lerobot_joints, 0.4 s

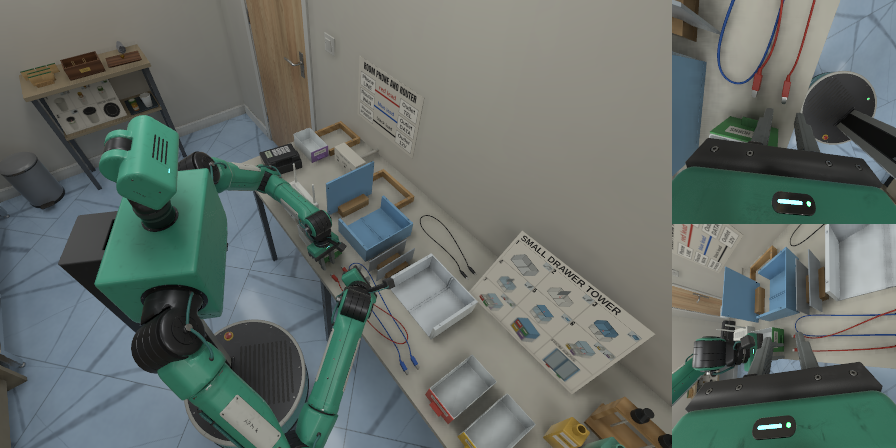R joints 39 35 -47 118 -113 60 38, 533 -15 236, 25 77 -59, 47 -63 -62, 34. L joints 29 40 -54 122 -133 93 5, 441 149 67, 10 -15 -98, -84 -54 -1, 32. Torso joints 766. Base. Camera 387 -578 1190, 8 63 -77, 99 -14 -2
{"right_j1.pos": 38.9, "right_j2.pos": 34.9, "right_j3.pos": -46.9, "right_j4.pos": 118.5, "right_j5.pos": -113.5, "right_j6.pos": 60.1, "right_j7.pos": 38.1, "right_grip.pos": 31, "left_j1.pos": 29.1, "left_j2.pos": 40.0, "left_j3.pos": -53.6, "left_j4.pos": 122.3, "left_j5.pos": -133.4, "left_j6.pos": 92.5, "left_j7.pos": 4.5, "left_grip.pos": 29, "t1.pos": 766.3, "forward.pos": 0.0, "left.pos": 0.0, "turn_left.pos": 0.0}

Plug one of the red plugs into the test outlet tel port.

{"right_j1.pos": 38.9, "right_j2.pos": 34.9, "right_j3.pos": -46.9, "right_j4.pos": 118.5, "right_j5.pos": -113.4, "right_j6.pos": 60.1, "right_j7.pos": 38.1, "right_grip.pos": 31, "left_j1.pos": 28.2, "left_j2.pos": 39.4, "left_j3.pos": -54.5, "left_j4.pos": 120.1, "left_j5.pos": -134.6, "left_j6.pos": 90.5, "left_j7.pos": 3.4, "left_grip.pos": 29, "t1.pos": 766.3, "forward.pos": 0.0, "left.pos": 0.0, "turn_left.pos": 0.0}
